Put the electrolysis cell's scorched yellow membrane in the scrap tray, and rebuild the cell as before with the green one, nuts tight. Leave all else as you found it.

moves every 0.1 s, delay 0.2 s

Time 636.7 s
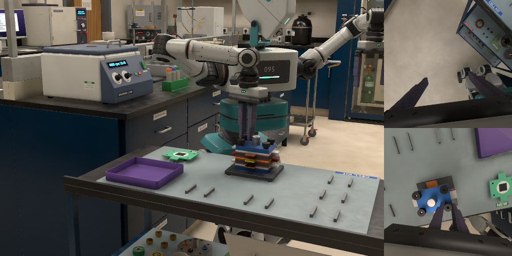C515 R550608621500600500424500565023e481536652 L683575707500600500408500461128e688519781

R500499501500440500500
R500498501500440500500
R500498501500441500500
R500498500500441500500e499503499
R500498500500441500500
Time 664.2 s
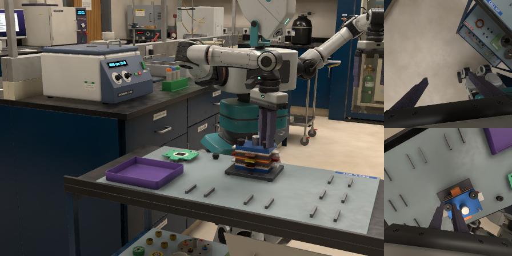C515 R563608600500600501440499580024e501540642 L683575707500600500408500461128e688519781

R500500500500440500500e500503499
R500500500500440500500
R500500500500441500500
R500500500500441500500
R500500500500441500500
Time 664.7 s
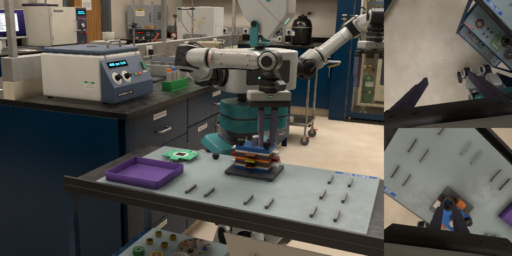C515 R563608600500600500402500480024e500543641 L683575707500600500408500461128e688519781

R500500500500441500500e499502500
R500500500500441500500
R500500500500440500500
R500500500500440500500
R500500500500441500500
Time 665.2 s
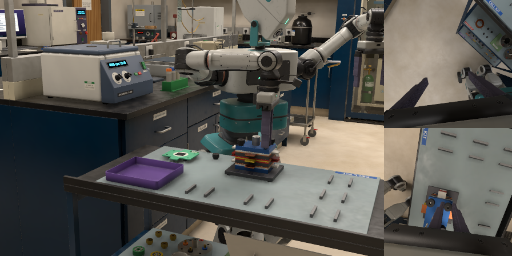C515 R563608600500600500475500403024e500545641 L683575707500600500408500461128e688519781

R500500500500441500500
R500500500500440500500e499501500
R500500501500441500500
R500500501500441500500
R500500501500440500500
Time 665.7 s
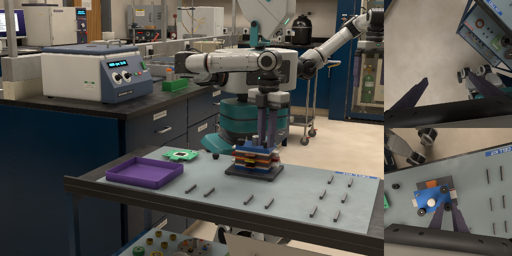C515 R563608600500600500576500436024e500548640 L683575707500600500408500461128e688519781

R500500501500440500500
R500500501500445500510
R500500501500466500500
R500500501500488500500
hold
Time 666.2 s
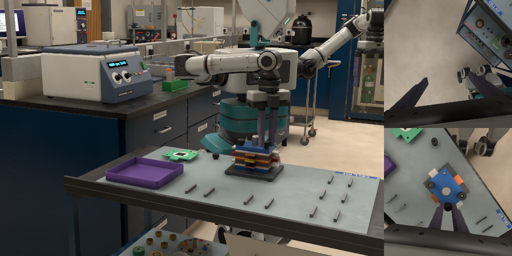C515 R563608600500600500596500530024e500550640 L683575707500600500408500461128e688519781

R500500499500504500500e500496501
R500500499500525500500e500495501
R500500500500547500500
R500500500500557500500
R500500500500559500500
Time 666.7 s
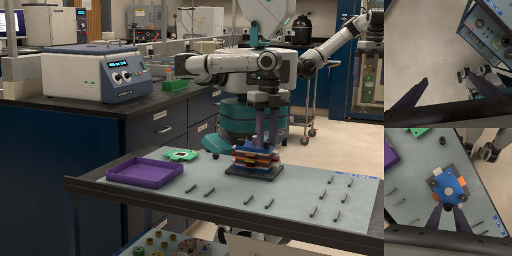C515 R563608600500600500594500534034e500549640 L683575707500600500408500461128e688519781

R501500500500560500500
R500500500500560500500e501494501
R500500500500559500500
R500499500500559499500
R500500500500559499500
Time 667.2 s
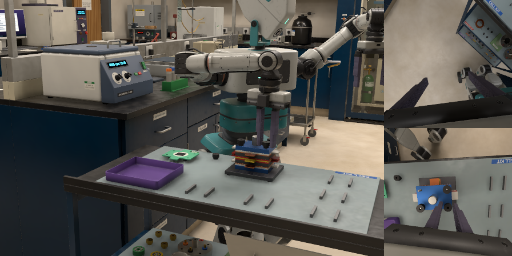C515 R563608600500600500572500431034e500548640 L683575707500600500408500461128e688519781

R500500500500559500500
R500500500500559500500e501494501
R500500500500560500500
R500500500500560500500
R500500500500559500500
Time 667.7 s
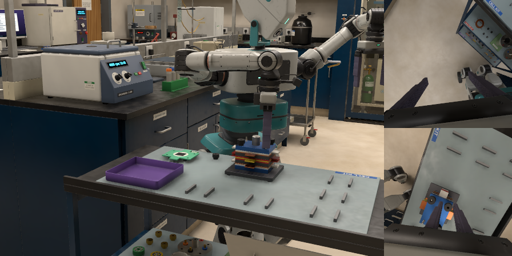C515 R563608600500600500470500405034e500546641 L683575707500600500408500461128e688519781

R500500500500559500500e500494502
R500500500500559500500
R500499500500559500500
R500500500500559500500
R500500500500559500500e500494502
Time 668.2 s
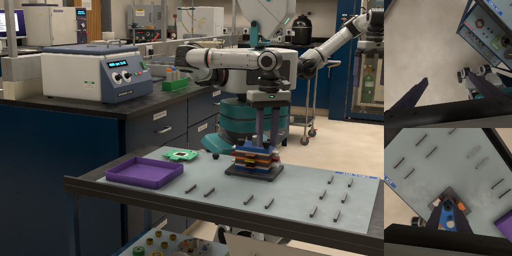C515 R563608600500600500401500486034e500543641 L683575707500600500408500461128e688519781

R500500500500559500500
R500500500500559500500
R500500500500560500500
R500500500500560500500e501492503
R500500500500555500480
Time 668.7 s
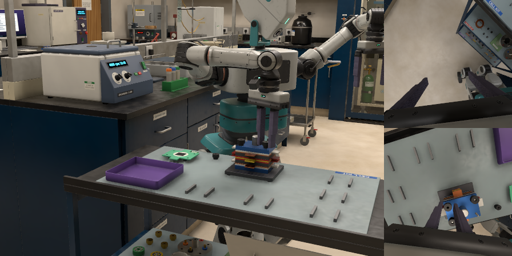C515 R563608600500600500444500583034e501540642 L683575707500600500408500461128e688519781

R500500500500534500500
R500500500500512500500
hold
hold
hold
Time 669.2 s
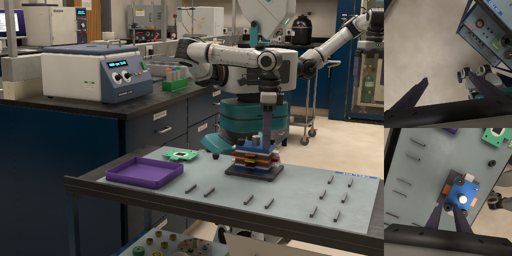C515 R563608600500600500517500599027e501538643 L683575707500600500408500461128e688519781

hold
hold
R500500500500475500500
R500499500500450500500
R500499500500442500500
R500499500500441500500
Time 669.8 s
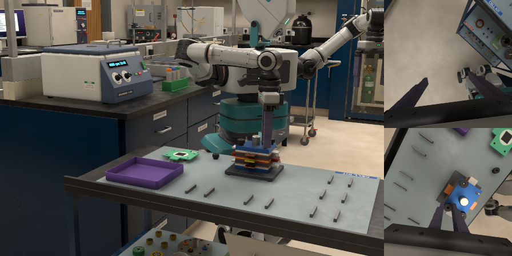C515 R563608600500600500491500600024e501538643 L683575707500600500408500461128e688519781

R500499500500441500500e500503499
R500499500500441500500
R500499500500440500500
R500498500500440500500
R500498500500441500500
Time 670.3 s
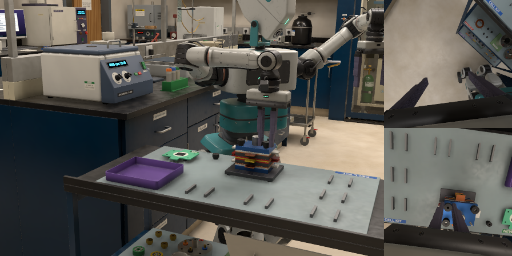C515 R563608600500600500407500536024e500541642 L683575707500600500408500461128e688519781

R500498500500441500500e500503499
R500498500500441500500
R500498500500441500500
R500498500500441500500
R500497500500440500500e500501500
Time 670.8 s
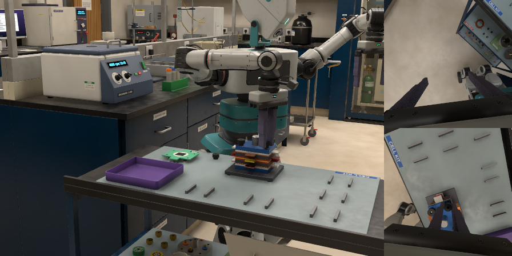C515 R563608600500600501420500440024e500544641 L683575707500600500408500461128e688519781

R500497500500440499500
R500497500500441499500
R500497500500441500500
R500497500500441500500
R500497500500441499500e499500500
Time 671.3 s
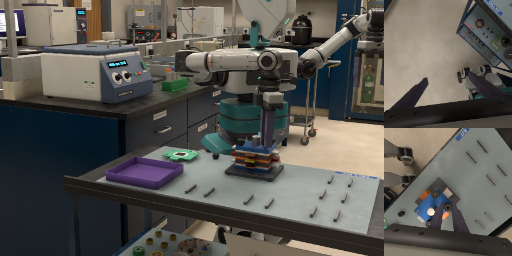C515 R563608600500600501530501405024e500547640 L683575707500600500408500461128e688519781

R500496500500440499500
R500496500500440500500
R500501501500441501500
R500502501500441500500
R500501501500445500500
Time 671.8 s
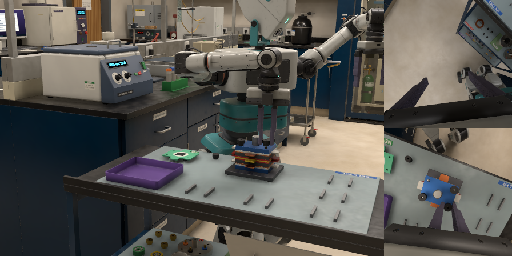C515 R563606600500600500599500486024e500548640 L683575707500600500408500461128e688519781

R500500500500465500500
hold
R500500500500498500500
hold
hold
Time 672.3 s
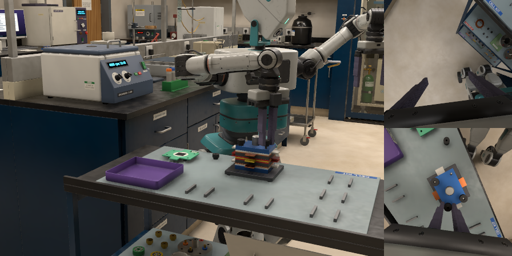C515 R563607600500600500587500549024e500550640 L683575707500600500408500461128e688519781

R500491500500504500500
R498481502500510500500e499488503
R490476510500524500500
R479477518500539500500
R470484526500548500500
R464492531501553500500
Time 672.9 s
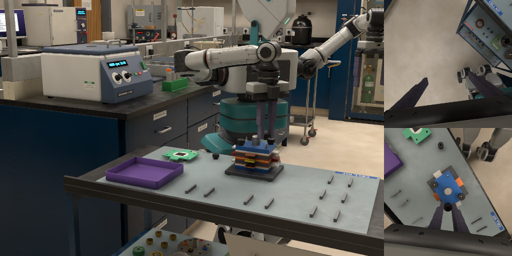C515 R562601601500600500592500538024e498546641 L683575707500600500408500461128e688519781

R463502533501555500500e459501519
R463510532501555500500e458505522
R466520530502555500500e462512521
R470529527502556500500e467515520
R477538521501556500500e473516518
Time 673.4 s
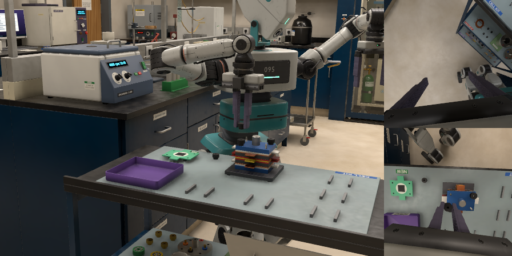C515 R543598618500600499579499439024e476546651 L683575707500600500408500461128e688519781

R483543515501555500500e479516515
R489546510501554500500
R494545506500551500500
R497536503500538500500
R499526500500523500500
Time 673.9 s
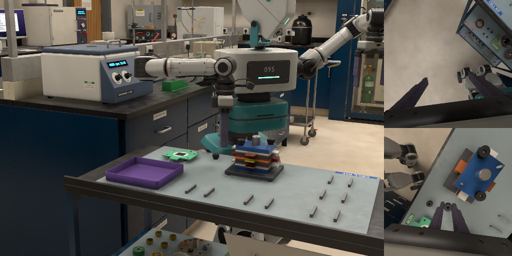C515 R531618629500600501487501401024e463555659 L683575707500600500408500461128e688519781

R500518500499511500500
R500513500
R500507500
R500502500
hold
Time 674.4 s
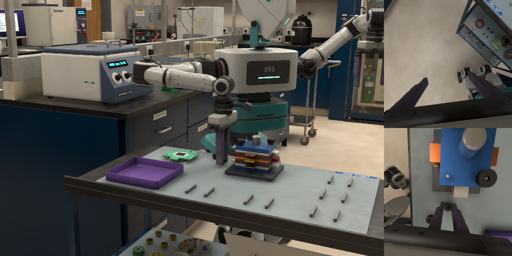C515 R530632629500600500449500414024e462559660 L683575707500600500408500461128e688519781

hold
R500501500501500500510
hold
hold
hold
R500494500499501500500
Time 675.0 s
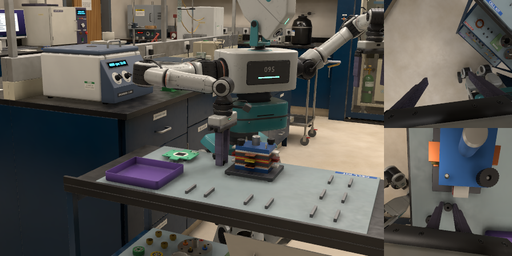C515 R530633629500600501449501414034e462559660 L683575707500600500408500461128e688519781

R500485500499505500500
R500472499500514500500
R500458499501526500500e502487500
R501449500500535500503e503483500
R501447500500538500500e504484499
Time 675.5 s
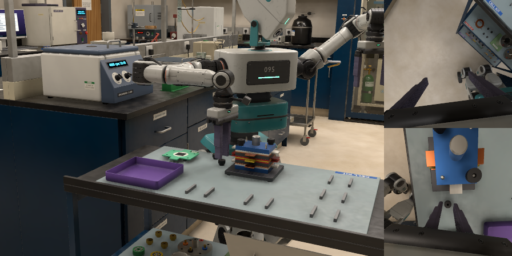C515 R530624629500600500436500423034e462558660 L683575707500600500408500461128e688519781

R502447499501539500500e507482497
R505447498501539500500
R509449496500539501500
R515450494500539501500
R523458490500539500500
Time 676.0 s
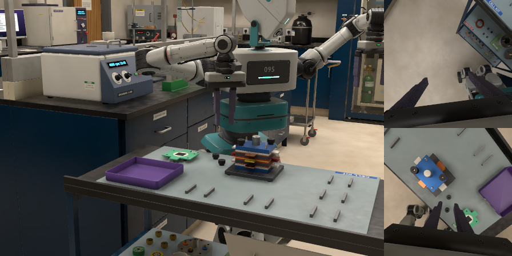C515 R532595628501600500401501485037e465548659 L683575707500600500408500461128e688519781

R533470486500538500500e535471487
R541483482501538500500
R547493480500538500500
R547502480500537500500
R542507482499535500500
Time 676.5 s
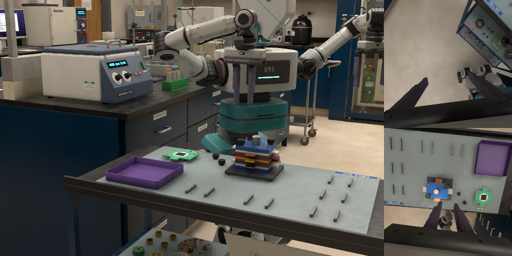C515 R546578622500600501413500549037e482533652 L683575707500600500408500461128e688519781

R534518485499534500500
R525534489499535499500
R515544492500535499500
R507545496500533500500
R503535499499525500500
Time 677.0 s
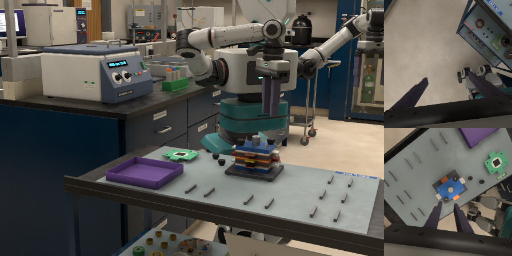C515 R568588613500600501469499595037e501531646 L683575707500600500408500461128e688519781

R501521500499514499500
R500510500500506499500e498500500
hold
R500500500
hold
